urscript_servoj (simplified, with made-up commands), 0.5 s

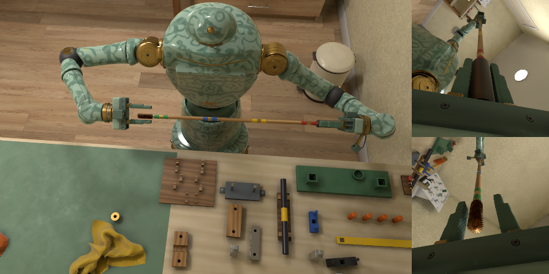R joints 53 85 -31 122 -22 66 115, 423 -205 249, -1 100 2, -80 -2 60, 40. L joints 33 59 26 91 -75 129 -154, 420 396 259, 1 -100 -1, 56 0 83, 25. Torso joints 162. Base. Camera 1042 38 1295, -46 -3 -89, -7 100 0
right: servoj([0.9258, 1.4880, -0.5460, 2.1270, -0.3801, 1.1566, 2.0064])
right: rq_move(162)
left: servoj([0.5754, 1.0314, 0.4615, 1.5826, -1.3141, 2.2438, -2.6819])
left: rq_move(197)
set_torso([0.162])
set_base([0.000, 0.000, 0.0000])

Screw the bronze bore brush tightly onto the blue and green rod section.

right: servoj([0.8722, 1.5966, -0.5157, 2.0165, -0.3640, 1.3658, 1.3004])
left: servoj([0.5753, 1.0219, 0.4651, 1.5815, -1.3063, 2.2396, -2.6748])
left: rq_move(255)
set_base([0.000, 0.000, 0.0001])
